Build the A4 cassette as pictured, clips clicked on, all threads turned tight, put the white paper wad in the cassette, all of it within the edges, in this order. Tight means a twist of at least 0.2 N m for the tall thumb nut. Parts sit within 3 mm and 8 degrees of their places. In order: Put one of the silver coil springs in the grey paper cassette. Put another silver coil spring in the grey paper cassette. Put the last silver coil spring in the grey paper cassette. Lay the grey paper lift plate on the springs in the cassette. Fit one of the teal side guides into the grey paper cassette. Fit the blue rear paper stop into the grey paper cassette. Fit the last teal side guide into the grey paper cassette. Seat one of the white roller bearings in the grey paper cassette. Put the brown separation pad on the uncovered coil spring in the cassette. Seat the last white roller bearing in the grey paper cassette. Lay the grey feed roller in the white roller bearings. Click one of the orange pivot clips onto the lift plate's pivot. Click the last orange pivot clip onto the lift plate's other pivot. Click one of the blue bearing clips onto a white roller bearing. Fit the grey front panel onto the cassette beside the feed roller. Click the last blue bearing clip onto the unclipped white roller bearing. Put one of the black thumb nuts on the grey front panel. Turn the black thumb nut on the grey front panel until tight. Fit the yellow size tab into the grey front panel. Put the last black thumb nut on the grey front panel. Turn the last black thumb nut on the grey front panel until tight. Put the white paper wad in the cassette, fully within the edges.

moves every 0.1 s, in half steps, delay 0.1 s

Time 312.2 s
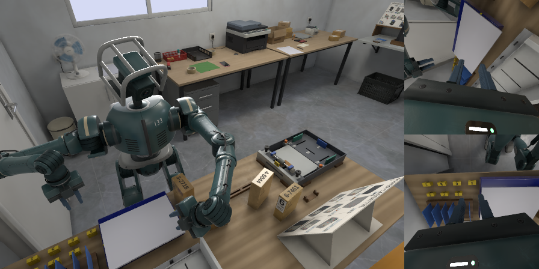C538 R377675373500600500576500565031e310644392 L470670352440573533548566442035e515637409

B502498455
B501499466
B501499477
B500499489
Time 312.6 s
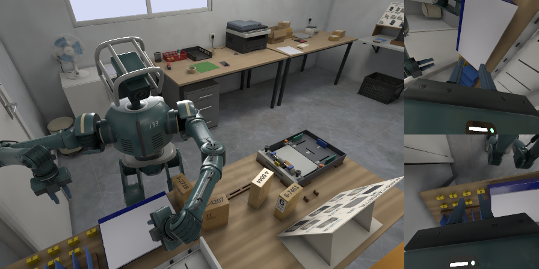C538 R365675378500600500583500556031e300644407 L454670346445573540541566437035e506637396

hold
hold
hold
hold
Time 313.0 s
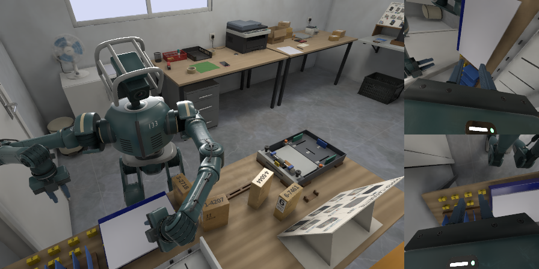C538 R364675379500600500584500555031e299644409 L453670346445573541540566436035e504637395

L496520500
L491544500500502500500
L487578501
L481604499500504500500
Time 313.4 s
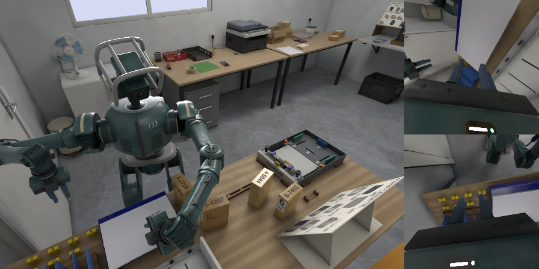C538 R364675379500600500584500555031e299644409 L452676346446573541539566436035e504639395

L481618499500504500500e483556494
L481614499500504500500e474552494
L487588501
L494556501
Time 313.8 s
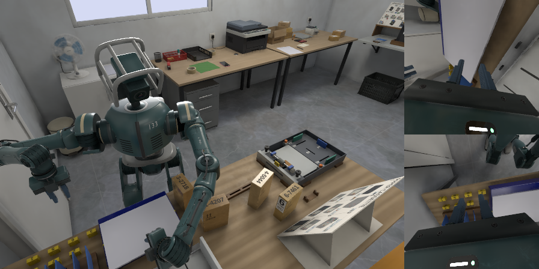C538 R364675379500600500584500555031e299644409 L448700346447573543537566435035e501650393

L500530500
L500512500500500500500
hold
L500500500
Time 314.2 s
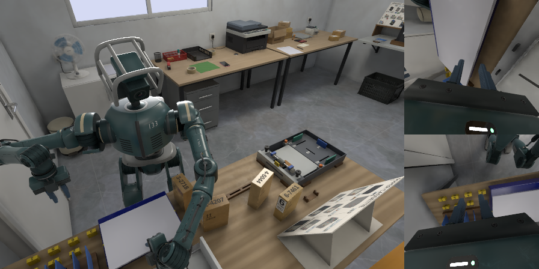C538 R364675379500600500584500555031e299644409 L448705346447573543537566435035e499655393

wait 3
L495510507
L490520515
L488528520
L487528521500500500497
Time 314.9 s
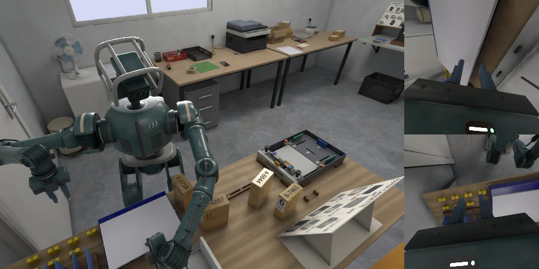C538 R364675379500600500584500555031e299644409 L447707347447573543537566435035e501656394

L485516522
L487498521500500500496
L488486520
L490484519e518484504
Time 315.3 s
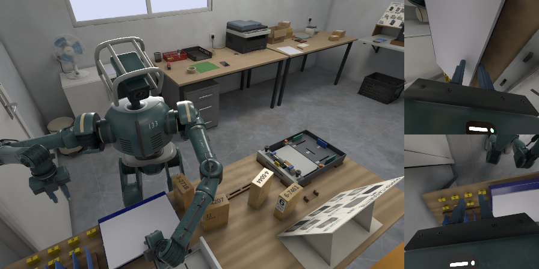C538 R364675379500600500584500555031e299644409 L444710352447573543538566435029e505658395

L493490513
hold
L500500500500500500500
L500500500500500500471
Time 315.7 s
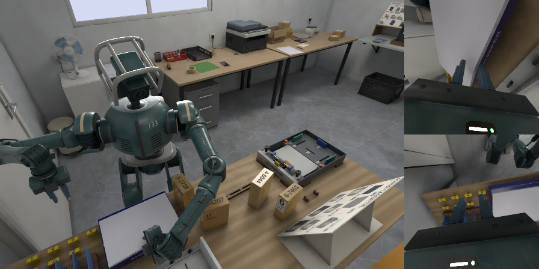C538 R364675379500600500584500555031e299643409 L442708354447573543538566435029e507655396

hold
hold
hold
hold
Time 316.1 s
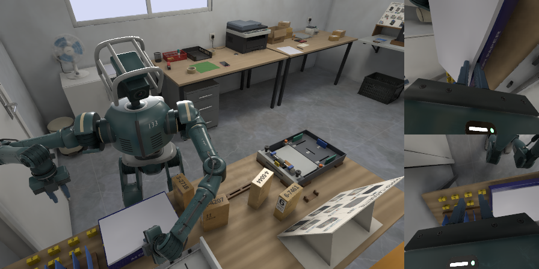C538 R364675379500600500584500555031e299643409 L442708355446573543537566435008e507655396

hold
hold
hold
R496500500500510500500 L500490500
R491500500500518500500 L498478501497500499500
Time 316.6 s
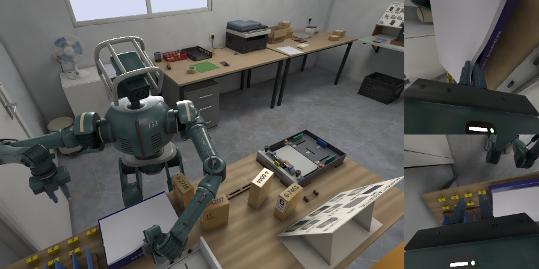C538 R364675379500600500584500555031e299643409 L442708355446573543537566435008e507655396

L498458501496500497500
R497500502500504500500 L497444504494500497500
L497428506493500495500
Re501500502 L493418513491500496500e520446507
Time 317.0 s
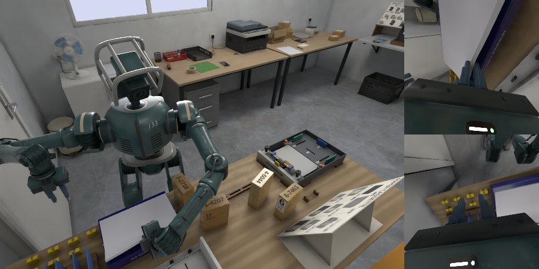C538 R362675379500600500588500548031e298644411 L442699355448575541538563433008e510649397

L489412518491500496500e519438510
L488412523490500494500
L483412528493500495500
L483414530494500497500
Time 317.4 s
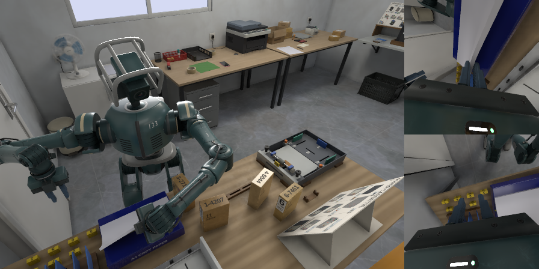C538 R362675379500600500588500548031e298644411 L440683359450579537540558430008e513640398

L480416534494500497500
L479414537e502446512
R500500500 L480406534497500499500
L486394528
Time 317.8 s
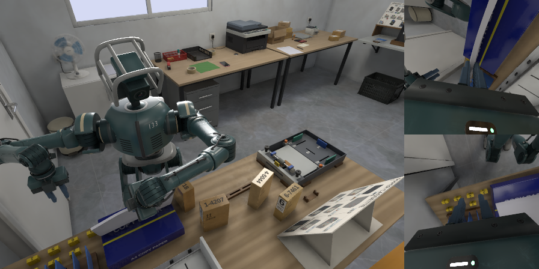C538 R362675379500600500588500548031e298644411 L436666366452581534542555427008e515630400

L496378518497498499500
L510374510499492498500e490440519
L533398509500480500500e518448531
L556430510500470500500e550466545
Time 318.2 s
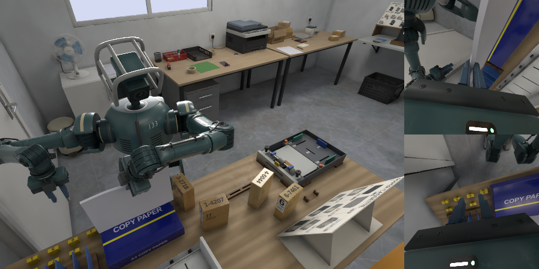C538 R362675379500600500588500548031e298643411 L435642370452582532544554428008e513619403

L570462511500462500500e572486551
L573482512501460502500e578496557
L573494512501458502500e576502563
L573496512502458499500e568502565
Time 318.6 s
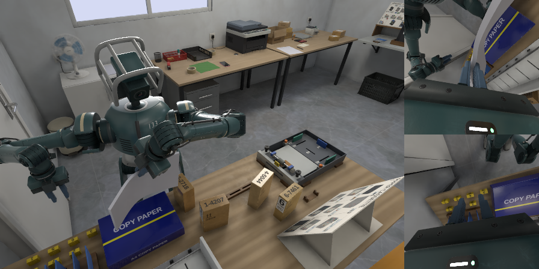C538 R363675379500600500588500548031e298643411 L448632372445582518560553440008e525614413

L575494511502458499500e564506565
L576496513502458499500e558508566
L576496513501460502500e552510569
L576496513500460500500
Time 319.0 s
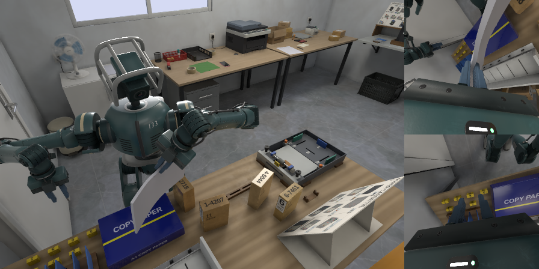C538 R362675379500600500588500548031e298643411 L463632375442582502575554460008e539615427

L578492512500458500500
L578494512502458499500
L578496512503458501500
L576494513503458501500
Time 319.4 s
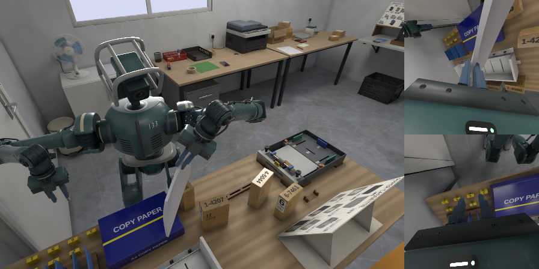C538 R363675379500600500588500548031e298644411 L479631377444582485583554483008e548619441

L579494513501458502500e524516564
L579494513500460500500e520514560
L579494513500460500500
L579494513502458499500
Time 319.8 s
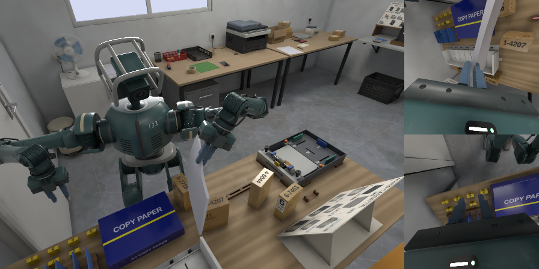C538 R362675379500600500588500548031e298644411 L495630380450581470584554508008e553622454

L579496515501458502500
L579496515501458502500
L579494515500458500500
L579492515500458500500
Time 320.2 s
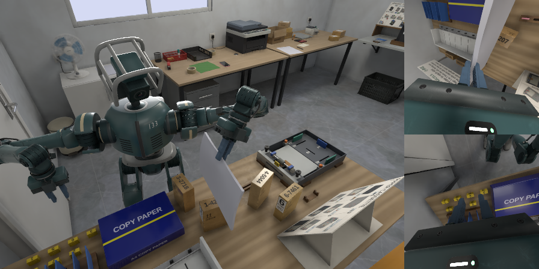C538 R363675379500600500588500548031e298643411 L512630383461581457578554532008e556628464

L579494515501458502500
L580496517501458502500
L580496517500460500500
L580494517500460500500
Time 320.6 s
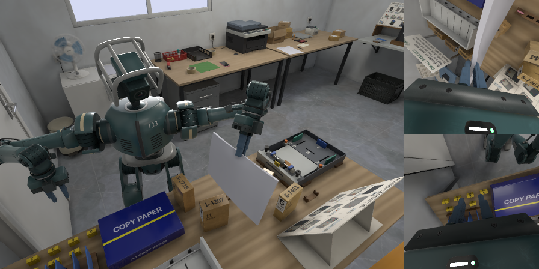C538 R363675379500600500588500548031e298643411 L531629386477582447563554556008e557633472

L580494517500458500500
L580494517500458500500
L579494518500458500500
L580494520501458502500
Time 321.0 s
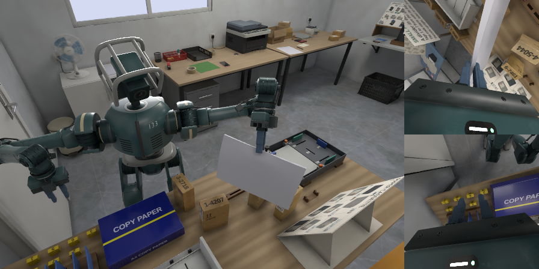C538 R363675379500600500588500548031e298643411 L548628390494582443545554571008e557636475

L580494520499458503500
L580496520498458501500
L580496520500458500500
L580494520500458500500
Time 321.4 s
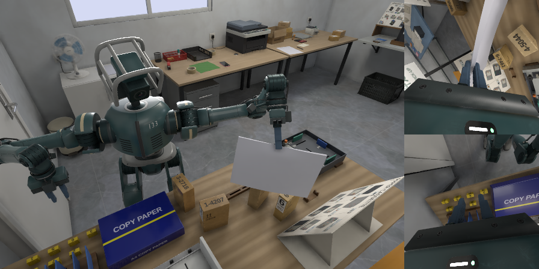C538 R363675379500600500588500548031e298643411 L562628393508582443525554580008e557637477

L577494519500460500500e497492504
L575494520500460500500
L568492519499464498500
L559496515500468500500
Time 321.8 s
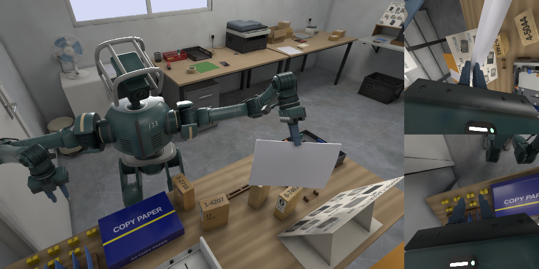C538 R363675379500600500588500548031e298644411 L579627397524582448501554584008e557636477

L549496514500474500500
L538496511500478500500
L525496509497484499500
L517496506498488501500
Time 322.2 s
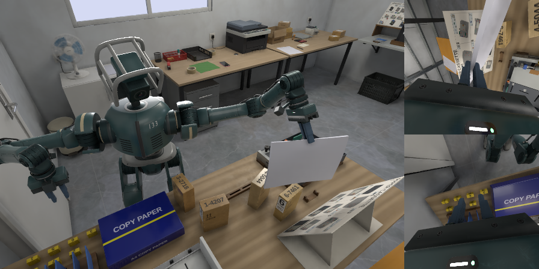C538 R363675379500600500588500548031e298644411 L590627400534582453485553583008e557635476

hold
hold
hold
hold
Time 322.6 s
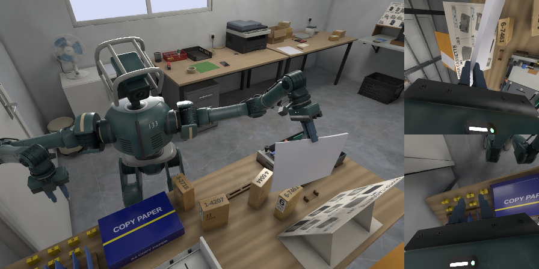C538 R363675379500600500588500548031e298643411 L592626401536582455481554582008e557635476

hold
hold
B499501506
B497504519
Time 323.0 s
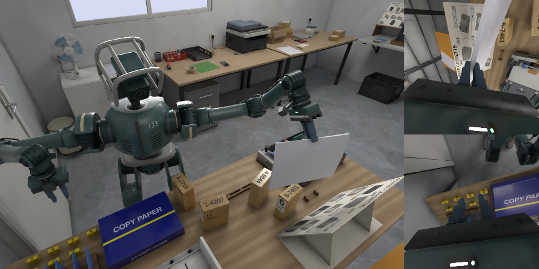C538 R363675379500600500588500548031e298643411 L592626401536582455481554582008e557635476

B495509537
L502498503498498501500 B493513553
B491515563
L501498502 B491515565
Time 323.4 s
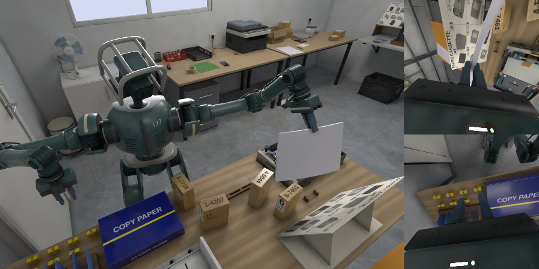C538 R374675376500600500583500556031e307644402 L600626420540582458474554580008e559635491

B491514562
B493512552
B495508537
B498504518
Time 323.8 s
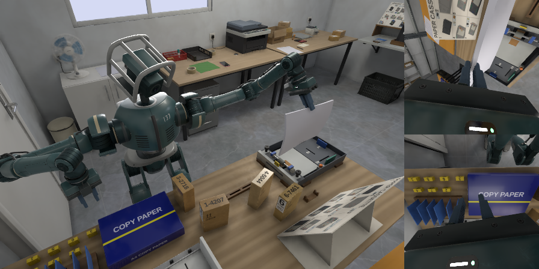C538 R396675375500600500572500570031e325643388 L611626457546582466460554574008e557635520

hold
hold
hold
hold
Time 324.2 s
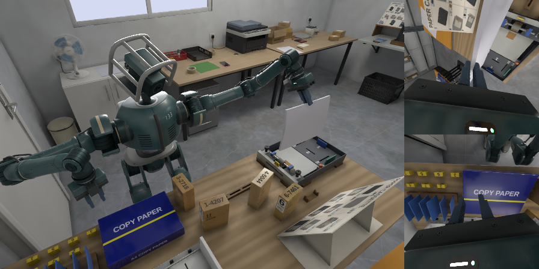C538 R399675374500600500569500572031e329643385 L612626464547582467457554573008e556635525

hold
hold
hold
hold
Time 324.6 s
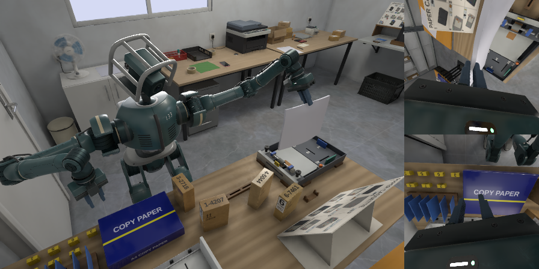C538 R399675374500600500569500572031e328643385 L612626464547582467457554573008e556635525

L500498500
L508504502
L519514505
L534526508
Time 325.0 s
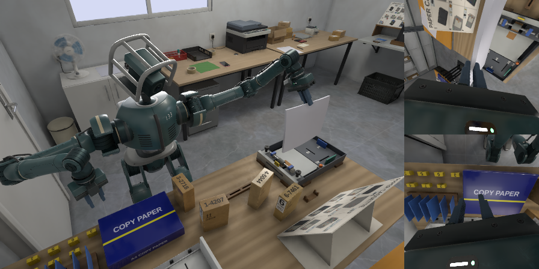C538 R399675374500600500569500572031e329643385 L613627464547582467457554573008e556635525

L548536512
L563546515
L577554519
L584560519
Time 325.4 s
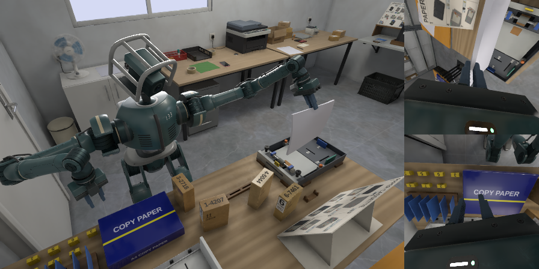C538 R399675374500600500569500572031e329644385 L625636466547582467457554573008e556638525

L581560519
L566556516
L545548511
L524536505
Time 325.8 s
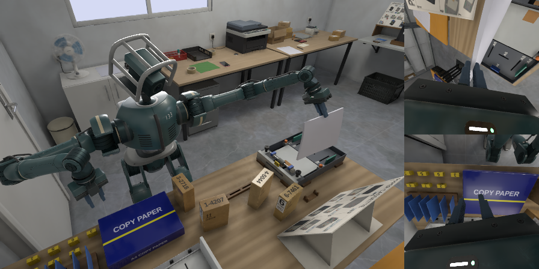C538 R399675374500600500569500572031e328644385 L639647470547582468457554573008e557638523

L510524501
L502512499
L498504501
L498500501
